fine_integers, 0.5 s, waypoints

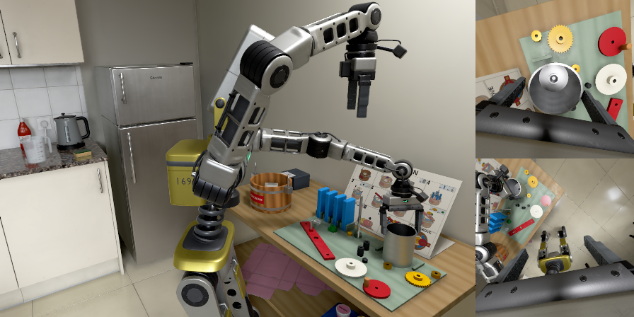R 391 -100 575, 0 0 -100, 0 -100 0, 110. L 618 113 126, 4 -17 -98, -98 -21 0, 110. Base. Camera 204 -955 712, -13 95 -30, 99 12 -2
39143,-10008,57529,-31413,18,-9,11000,61834,11303,12601,23464,-19053,2083,11000,0,0,0

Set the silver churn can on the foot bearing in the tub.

39133,-10019,57528,-31411,18,-10,11000,61824,11278,11553,23463,-19060,2096,11000,-1,-2,-3
